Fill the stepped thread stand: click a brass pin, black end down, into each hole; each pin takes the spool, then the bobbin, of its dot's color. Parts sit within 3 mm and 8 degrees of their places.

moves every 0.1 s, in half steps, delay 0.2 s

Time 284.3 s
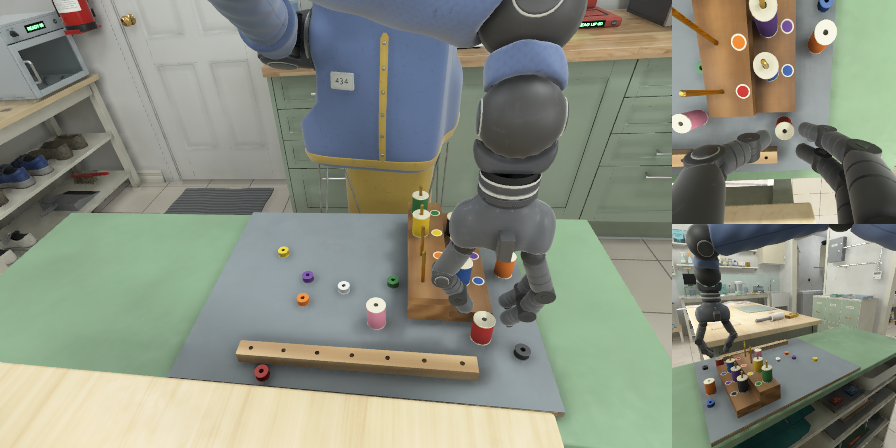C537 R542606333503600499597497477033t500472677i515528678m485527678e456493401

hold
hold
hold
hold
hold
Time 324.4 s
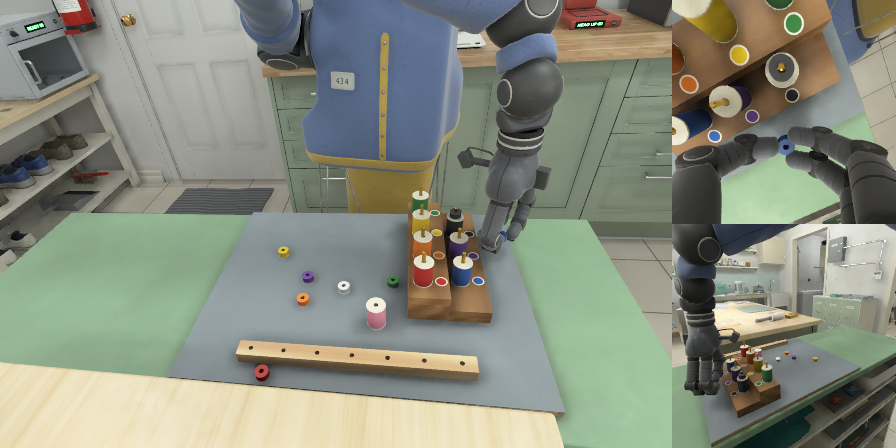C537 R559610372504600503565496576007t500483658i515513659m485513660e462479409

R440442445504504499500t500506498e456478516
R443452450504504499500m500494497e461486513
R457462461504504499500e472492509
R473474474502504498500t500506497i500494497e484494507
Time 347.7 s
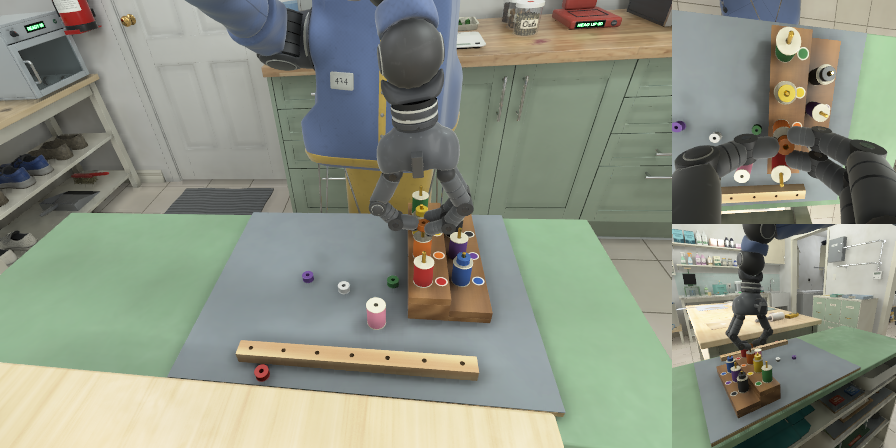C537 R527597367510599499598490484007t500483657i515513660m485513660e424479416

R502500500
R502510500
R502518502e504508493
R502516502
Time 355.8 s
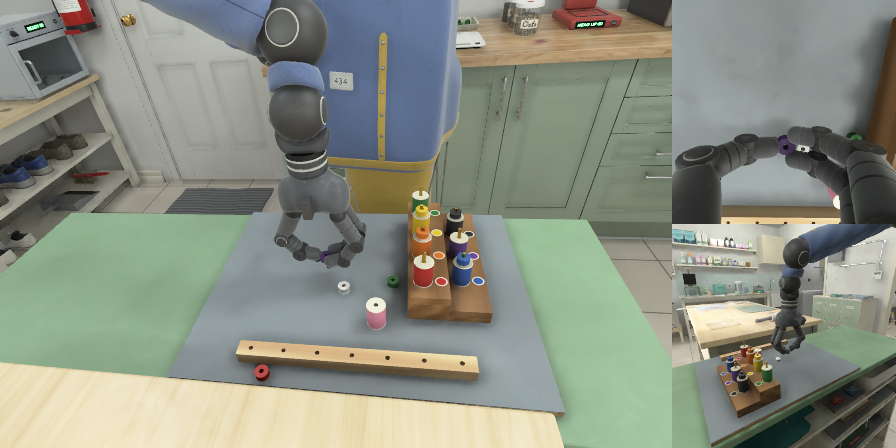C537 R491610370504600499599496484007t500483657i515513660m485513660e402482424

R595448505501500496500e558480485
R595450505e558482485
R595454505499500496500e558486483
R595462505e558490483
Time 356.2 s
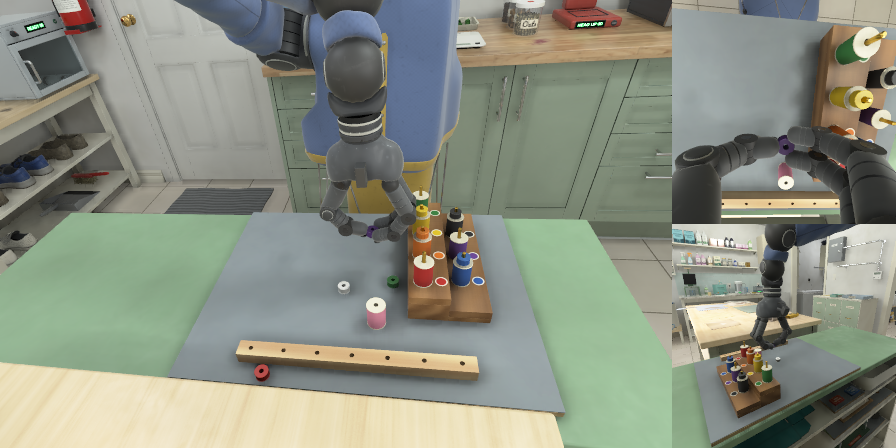C537 R512599371505600499599495484007t500483657i515513660m485513660e416477421

R595472503e563496480
R593484504501500496500e562504478
R583492504499500496500e553506480
R567498503e540510482
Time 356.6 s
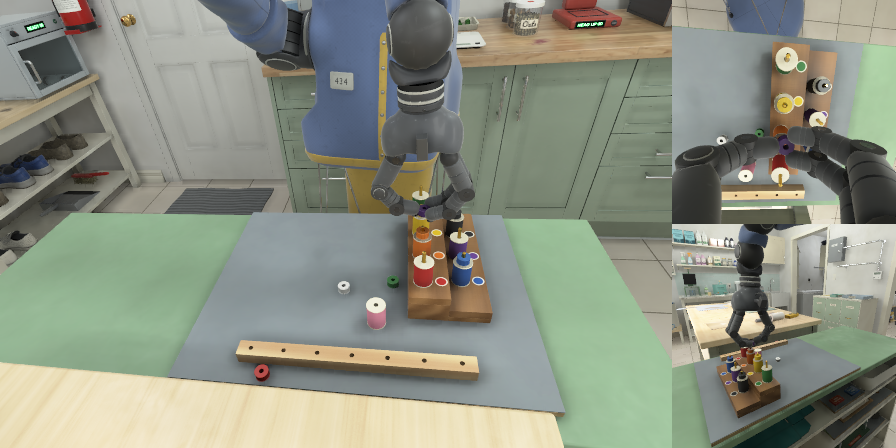C537 R533593371507600499598493484007t500483657i515513660m485513660e431475417

R546504503498500498500e527514485
R526510501e511514488
R510514500e500514490
R502514502500500498500e495512493
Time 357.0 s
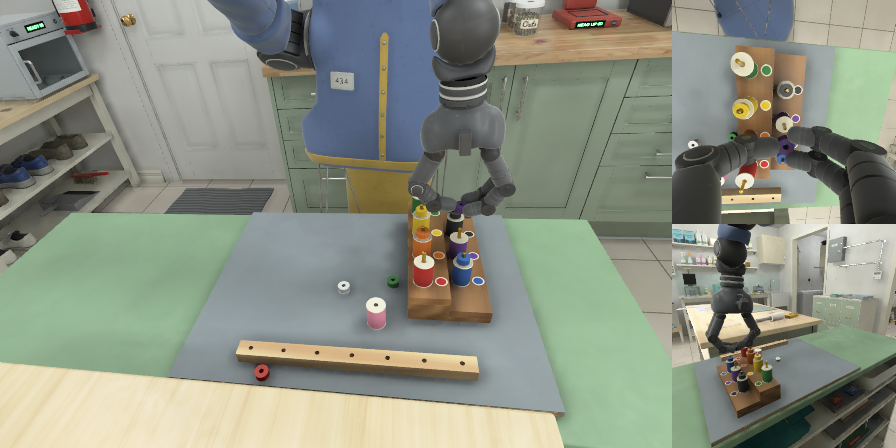C537 R543594371509600498598491484007t500483657i515513660m485513660e438476414

R502508502
R502502502
hold
hold
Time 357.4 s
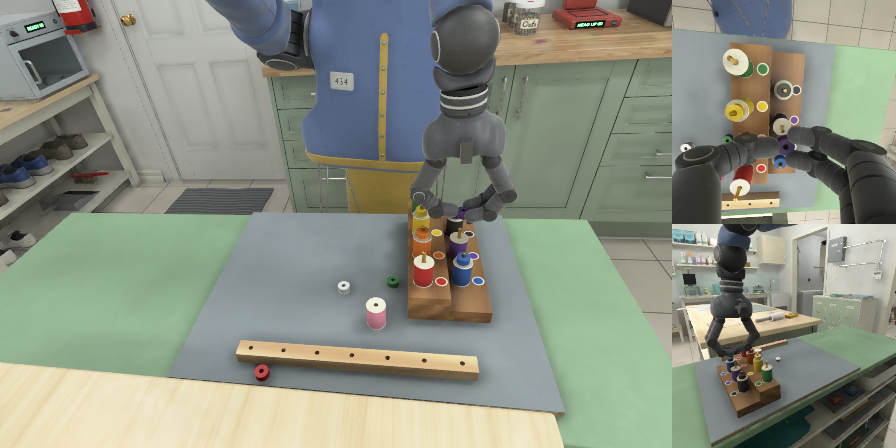C537 R543596371510600499598490484007t500483657i515513660m485513660e438478413

hold
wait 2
R503512505
R503524507
R501526504
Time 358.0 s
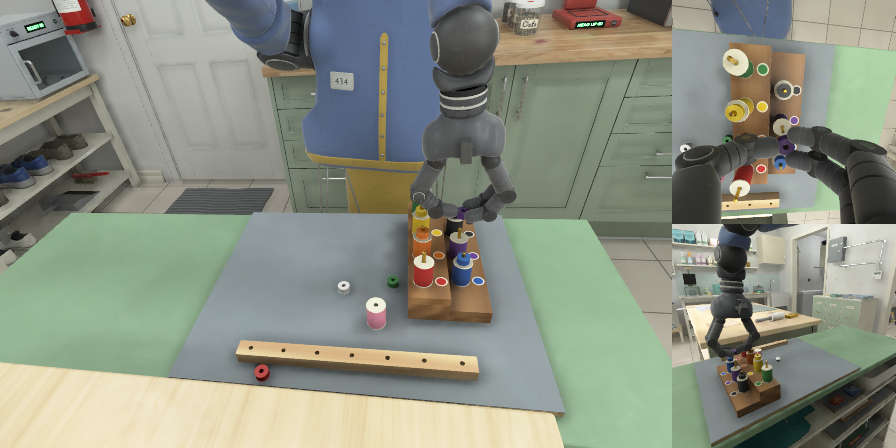C537 R543597372510600499598490484007t500483657i515513660m485513660e438478412

R502524502
R502518502
R502514502
hold
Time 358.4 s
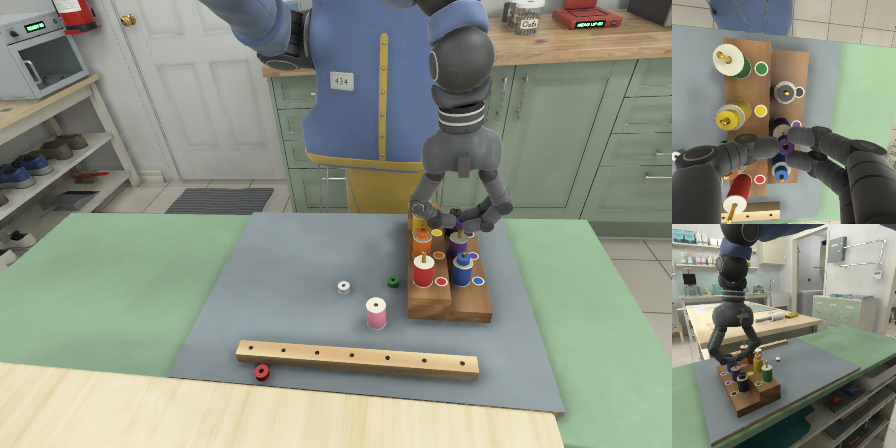C537 R543603372510600499598490484007t500483657i515513660m485513660e438482410

hold
hold
R502508500
R502518500
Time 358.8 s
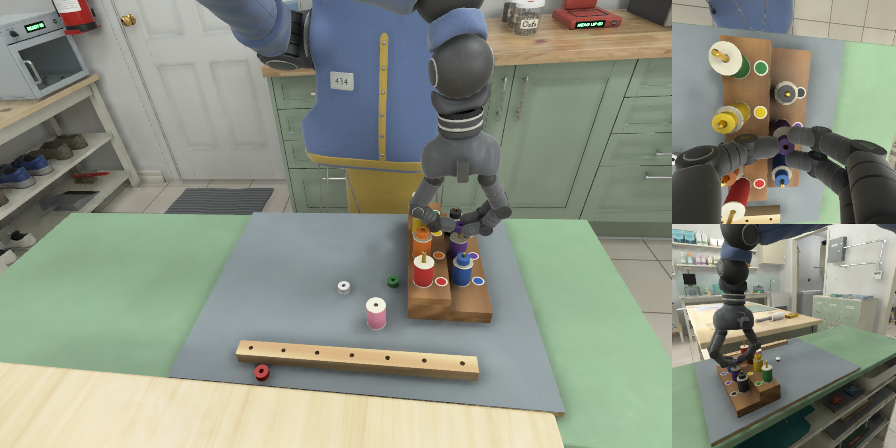C537 R543604372510600499598490484007t500483657i515513660m485513660e438482410

R502520500
R502512500
hold
R502500502
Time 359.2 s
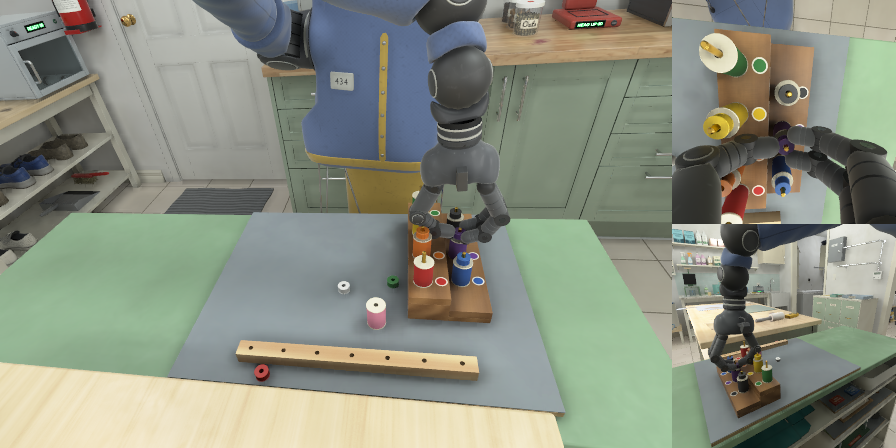C537 R543608372510600499598490484007t500483657i515513660m485513660e438485408

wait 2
Rt500503499i500496498m500497498
Rt500500499i500499500m500499500
Rt500498500i500502500m500502500
Rt500497500i500503500m500503500
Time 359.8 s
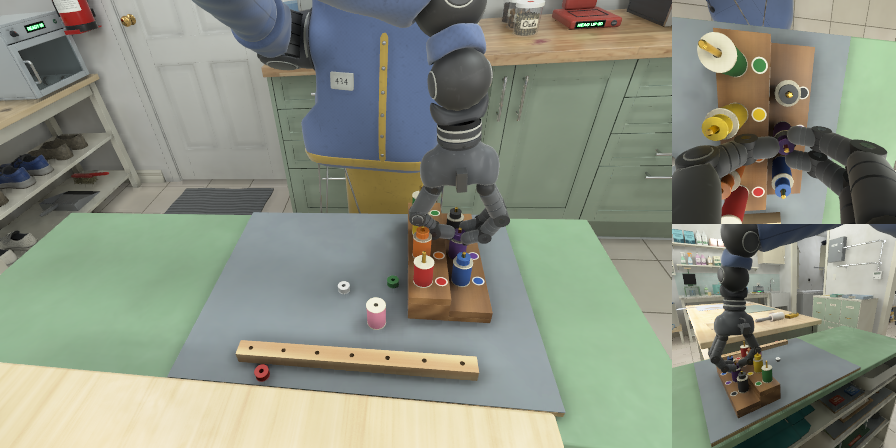C537 R543608372510600499598490484007t500483657i515513660m485513660e438485408

Rt500496500i500504500m500505500
Rt500493501i500508500m500509500
Rt500492502i500508500m500509500
Rt500493502i500506500m500505500
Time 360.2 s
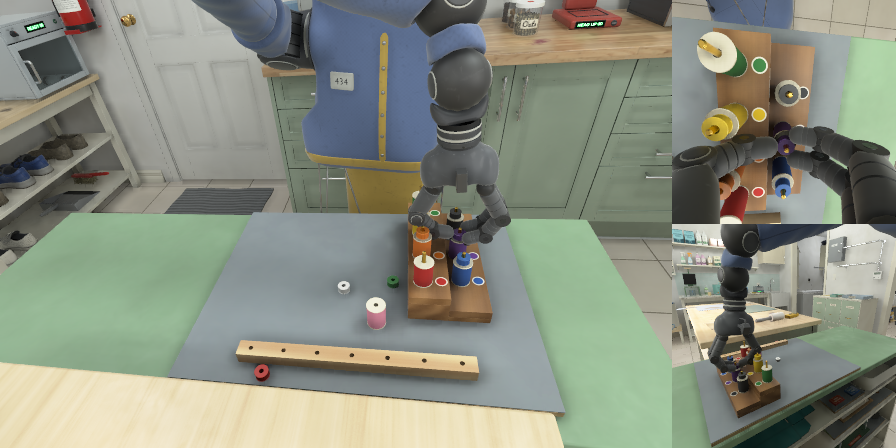C537 R543608372510600499598490484013t500480657i515516660m485516660e438485408

Rt500494502i500502500
Rt500495503
R502492500t500502501
R502482500t500504500e501488506
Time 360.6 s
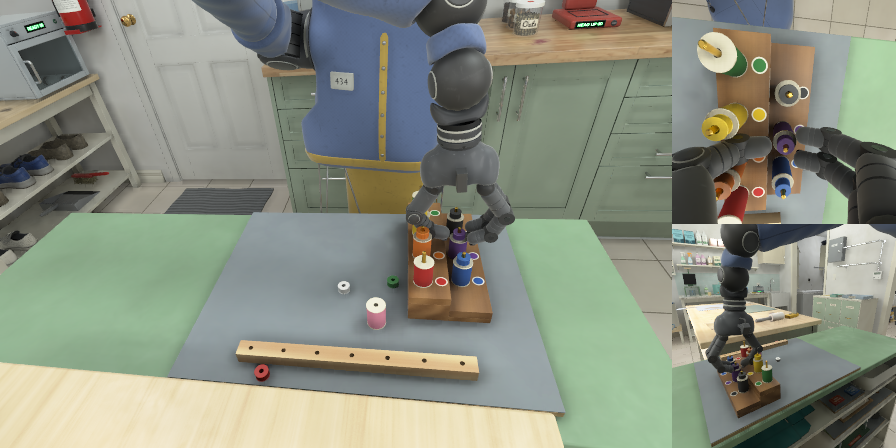C537 R543608372509600499598490484028t500473659i515523660m485523660e438485408

R502470502
R504454503
R496450497
R484456491
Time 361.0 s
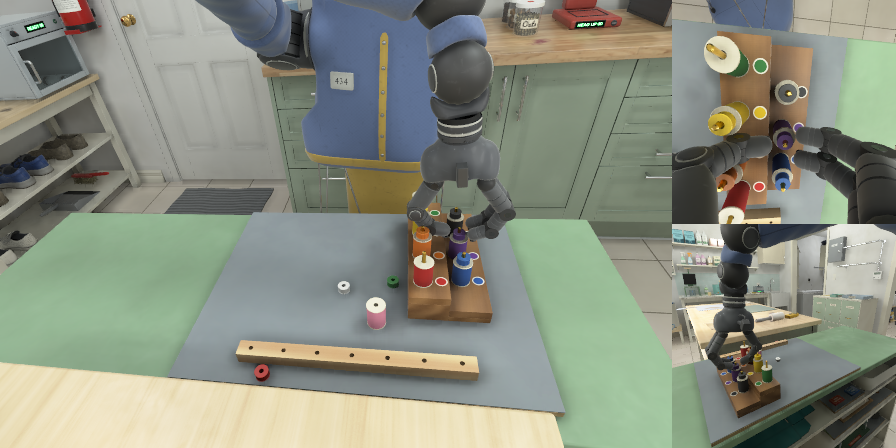C537 R543603372510600499598490484024t500476659i515522660m485522660e438481411

R464466478500502502500e478480518
R440472462500504502500e467484520
R426484453502504502500e458496514
R419496447502504502500e457504510
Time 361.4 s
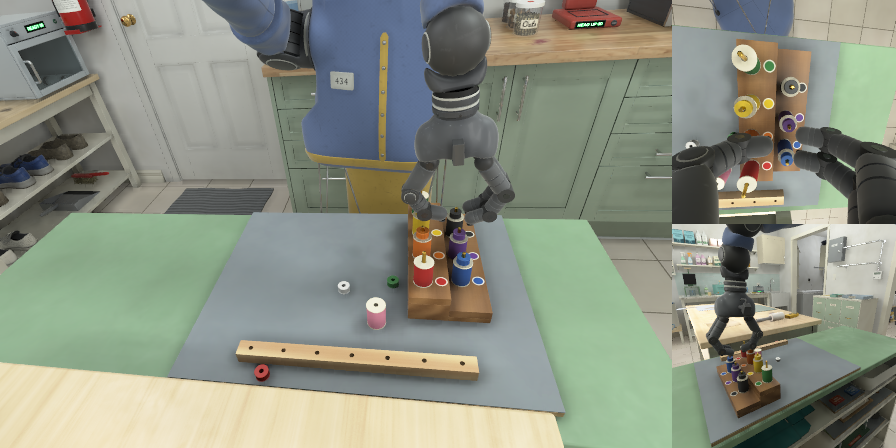C537 R537594368509600498598491483024t500476659i515522660m485522660e432476415

R415508446499504504500e460508506
R415514446499504504500e462512505
R417518447499504504500e465516501
R415522444499504504500e467516500
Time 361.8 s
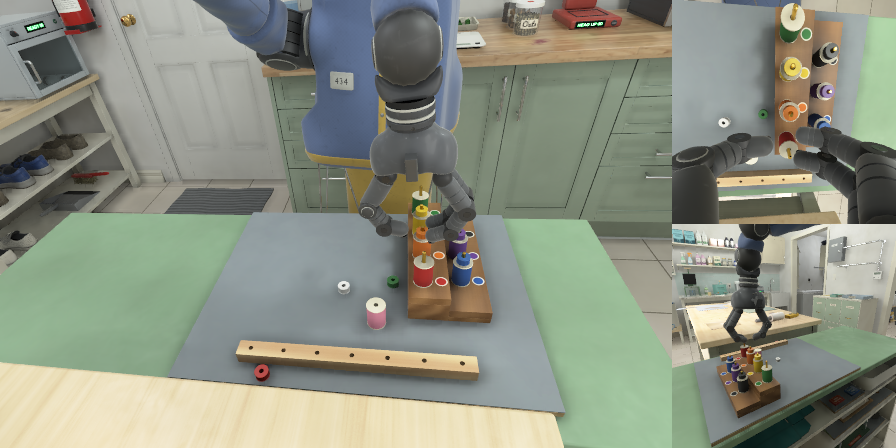C537 R518595356508600499598492480024t500476659i515522660m485522660e423478417

R417524447499504504500e472518498
R417526447500504502500e474520499
R417526447500504502500
R415524446499506504500
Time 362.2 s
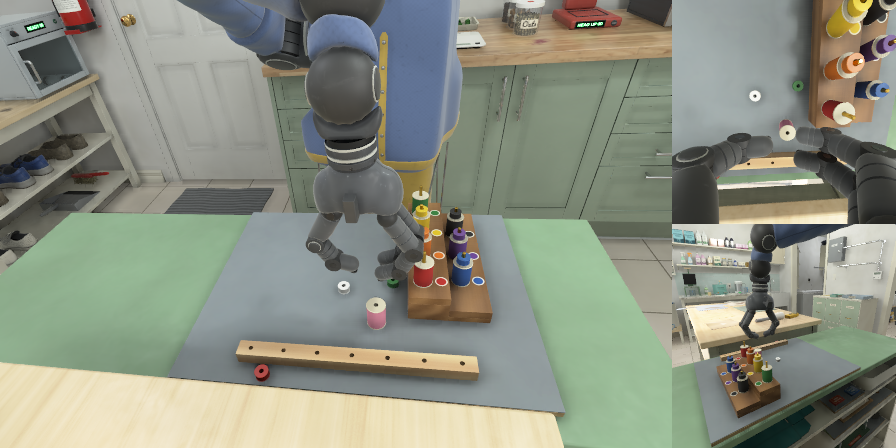C537 R499600344506600499597494477024t500476659i515522660m485522660e415481418

R415526446
R417528445499504504500e485524491
R423526448499504504500e494522489
R428524453499504504500e494524489
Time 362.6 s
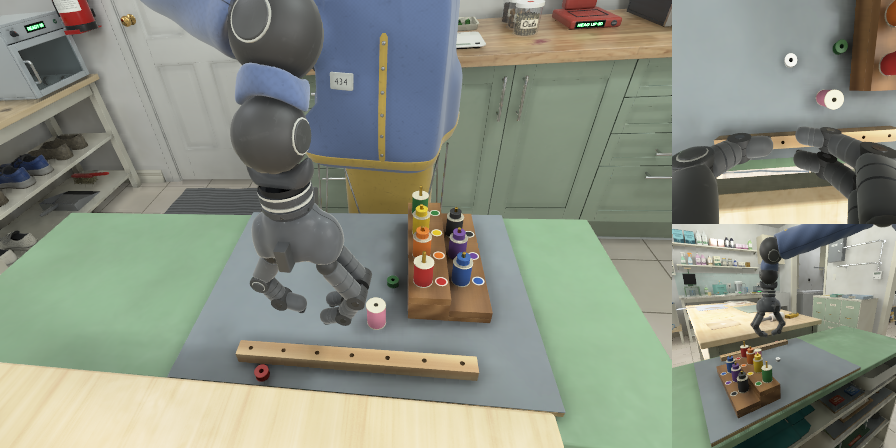C537 R479607332505600500596495474024t500476659i515522660m485522660e411486416

R440526464499504504500e496524487
R462526476499504504500
R482522488
R497518495
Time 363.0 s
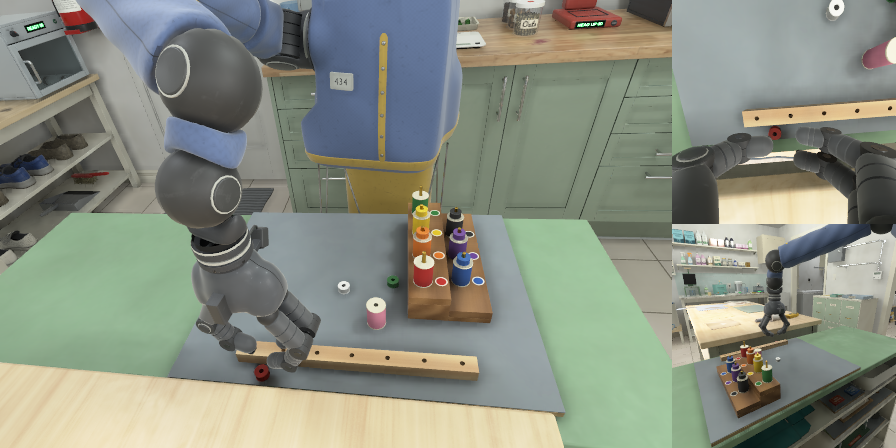C537 R464613323503600500596497471024t500476659i515522660m485522660e409491414

R502514500
R502508502
R502502502
hold
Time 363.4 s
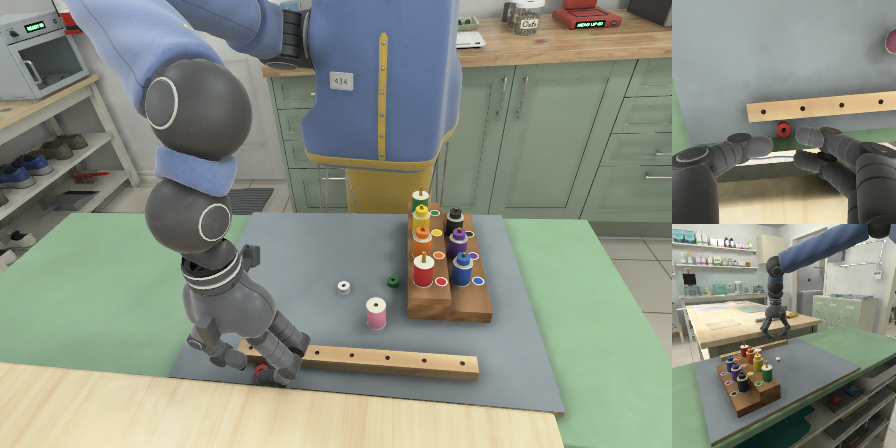C537 R462617322502600500596498471024t500476659i515522660m485522660e409493413

hold
hold
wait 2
R504508501
R504520501498500500500
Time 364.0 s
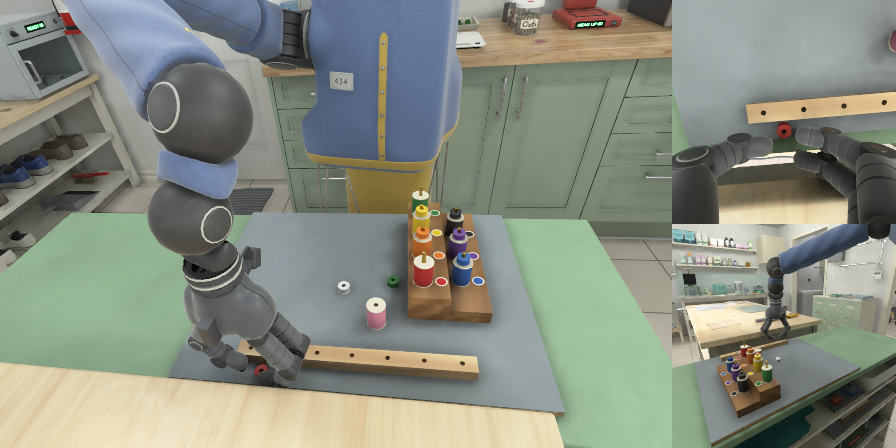C537 R462618322502600500596498471024t500476659i515522660m485522660e409493413

R502524500
R502520502
R502514502500500500500
R502510500
